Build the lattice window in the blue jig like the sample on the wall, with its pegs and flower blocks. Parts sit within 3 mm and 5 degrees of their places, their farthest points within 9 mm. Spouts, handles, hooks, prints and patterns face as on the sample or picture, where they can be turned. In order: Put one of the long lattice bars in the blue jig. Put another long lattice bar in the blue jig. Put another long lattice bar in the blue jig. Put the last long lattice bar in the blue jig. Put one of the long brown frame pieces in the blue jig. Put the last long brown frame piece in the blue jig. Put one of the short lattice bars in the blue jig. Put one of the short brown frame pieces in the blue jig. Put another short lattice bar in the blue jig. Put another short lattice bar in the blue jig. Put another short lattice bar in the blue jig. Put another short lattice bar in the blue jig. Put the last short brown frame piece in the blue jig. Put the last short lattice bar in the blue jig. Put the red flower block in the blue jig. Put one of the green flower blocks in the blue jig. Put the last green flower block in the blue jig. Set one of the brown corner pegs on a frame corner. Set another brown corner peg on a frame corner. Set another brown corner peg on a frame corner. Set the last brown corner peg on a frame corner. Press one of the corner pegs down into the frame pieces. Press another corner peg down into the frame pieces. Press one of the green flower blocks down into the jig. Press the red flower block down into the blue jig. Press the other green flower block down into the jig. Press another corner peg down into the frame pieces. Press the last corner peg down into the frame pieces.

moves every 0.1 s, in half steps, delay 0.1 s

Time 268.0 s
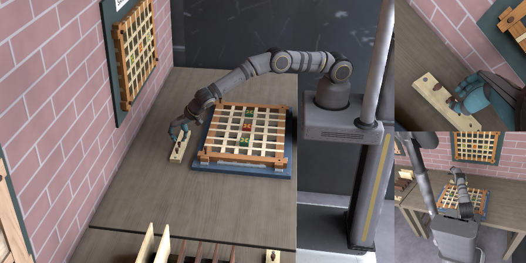C532 R480755644500600500401500517021t513523604i518556605m503556605e576682667

R500522500i500496500m500495500
Rt500504500i500495500m500495500
Rt500504500i500495500
Rt500501500i500499500m500499500
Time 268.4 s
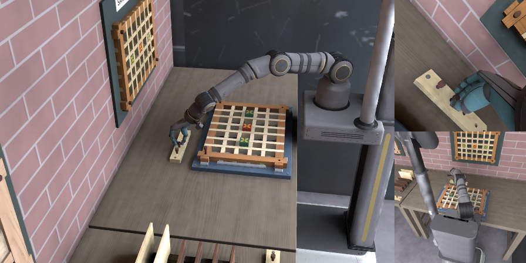C532 R480759644500600500401500517011t513527604i518552605m503550606e576684667

Rt500505499i499497499m500498499
Rt501506498
Rt501507498i500496499m500497499
Ri500496499
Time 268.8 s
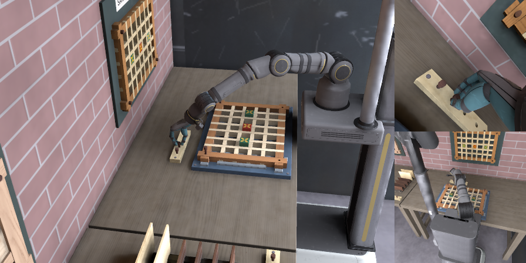C532 R480759644500600500401500517008t513529604i517551605m503549605e576684667

Rm500497499
Rt500505499
R501494502
R501484502
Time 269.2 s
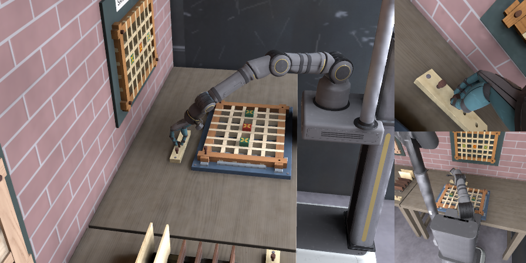C532 R480759644500600500401500517008t513529604i518550605m503549605e576684667

R500460502
R500438500
R504420499e511452515
R516412496
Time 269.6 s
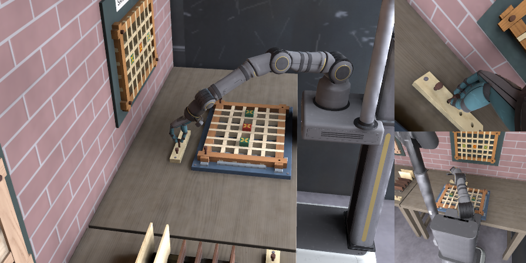C532 R480753644500600500401500517008t513529604i518550605m503549605e577679668

R538414489
R561422478
R588446469
R606468463
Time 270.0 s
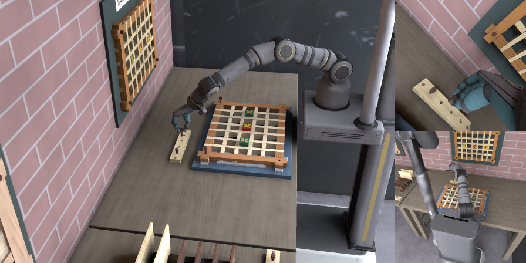C532 R484741643499600500401499517008t513529604i518550605m503549605e580669669

R619486460
R626494458
R628498458
R628500458
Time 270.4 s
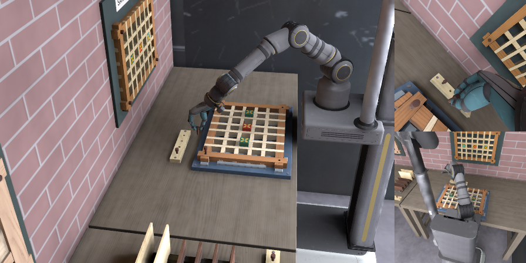C532 R504736636499600500401499517008t513529604i518550605m503549605e594651665

R626502458
R627502456
R627502456t499506498
R629502456
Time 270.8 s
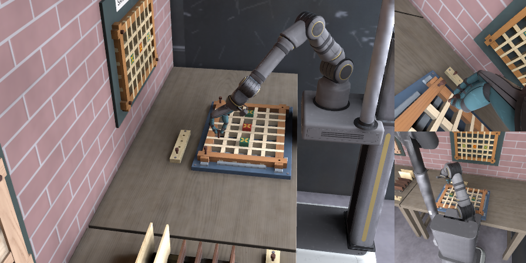C532 R522736630499600500401499517008t513529604i518550605m503549605e603645663

R629502456
R627506456
R627518456
R627532456
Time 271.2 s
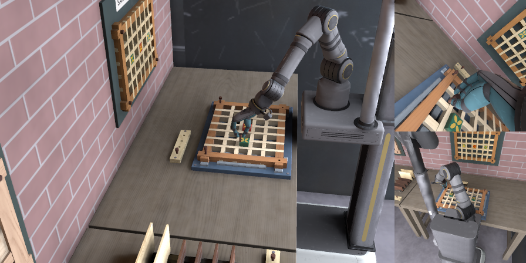C532 R545737622499600500401499517007t512529604i518550605m503549605e616639662

R626546458
R622554457
R611550462t500503499i500499500m501497499
R595540468
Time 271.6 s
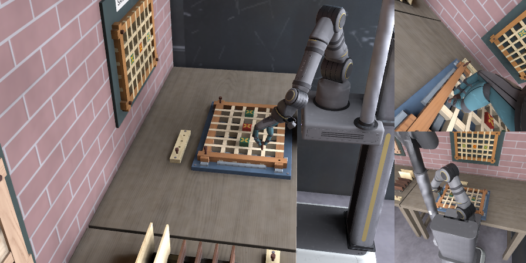C532 R565744615499600500401499517007t512529604i518549605m503549606e620639658

R567524478
R543512486
hold
hold
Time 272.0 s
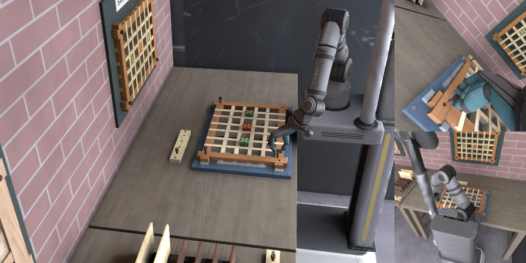C532 R575747612499600500401499517008t512529604i518549605m504550606e622640655

hold
hold
hold
R498504501
R496506499
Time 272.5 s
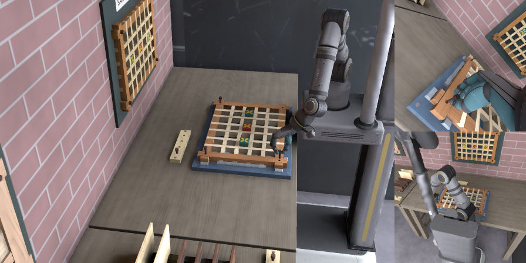C532 R576748612500600500401500517008t512529604i518549605m504550606e622640655

R496508499
R498508500
R500510502
R500514502
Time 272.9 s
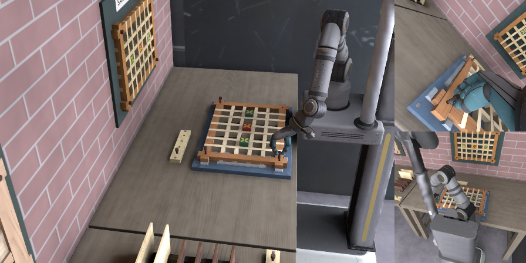C532 R576749611500600500401500517008t512529604i518549605m504550606e621640654

R500514502
hold
R500506500
hold
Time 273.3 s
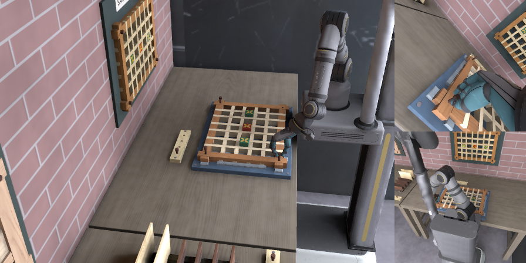C532 R576750611500600500401500517008t512529604i518549605m504550606e621641653

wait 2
Rt500501500i500499500m500499500
R500502502t500499500i500501500m500501500
Rt500498500i500502500m500502500
Rt500498500i500502500m500502500
